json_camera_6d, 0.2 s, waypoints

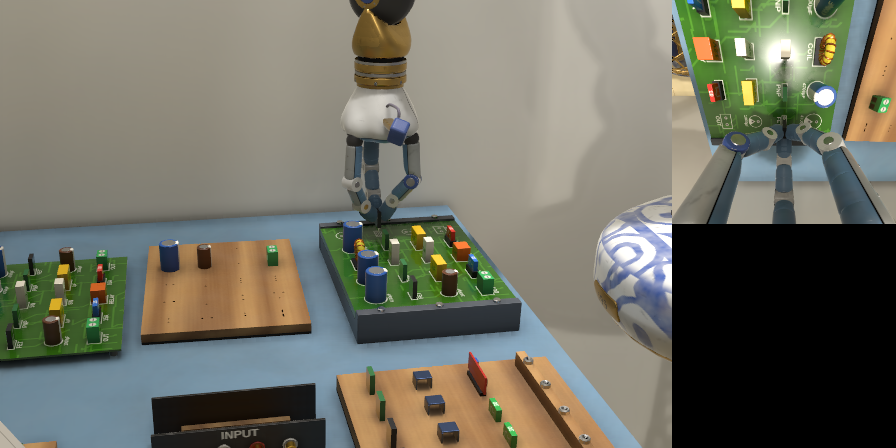R 50 -19 1089, 0 94 34, -94 -12 31, 0, tips 0 -8 146, 8 5 147, -6 4 146. Base. Camera 455, 1 -93 -38
{"arm": {"position": [0.050, -0.019, 1.089], "rotation": [-0.332, 0.316, -0.889, -0.943, -0.116, 0.311], "gripper": 0.000, "thumb": [0.000, -0.008, 0.146], "index": [0.008, 0.005, 0.147], "middle": [-0.006, 0.004, 0.146]}, "base": [0.000, 0.000, 0.000]}

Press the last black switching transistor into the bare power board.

{"arm": {"position": [0.049, -0.015, 1.092], "rotation": [-0.297, 0.330, -0.896, -0.955, -0.109, 0.276], "gripper": 0.005, "thumb": [0.000, 0.007, 0.138], "index": [-0.011, -0.009, 0.133], "middle": [0.010, -0.006, 0.134]}, "base": [0.000, 0.000, 0.000]}
